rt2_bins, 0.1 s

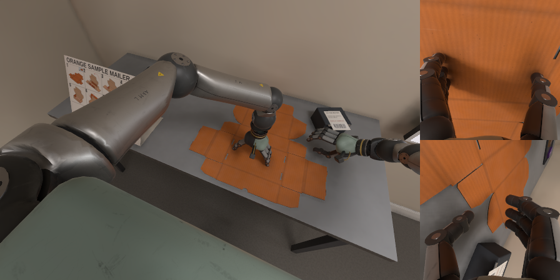R 694 -200 65, 26 74 -62, 20 58 79, 50, tips 0 -35 145, 23 33 147, 0 33 147, -23 33 147. L 568 32 16, 2 -1 -100, -1 100 -1, 126, tips 0 77 144, 23 -76 146, 0 -76 146, -23 -75 146. Base. Head 24 54. Camera 120 29 692, 53 24 -81, 41 -91 0

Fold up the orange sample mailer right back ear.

0 128 128 122 128 128 128 153 128 128 128 128 128 128 128 128 128 128 128 128 128 128 128 128 128 128 11 128 128 128 128 128 128 128 129 128 128 128 128 128 128 128 128 128
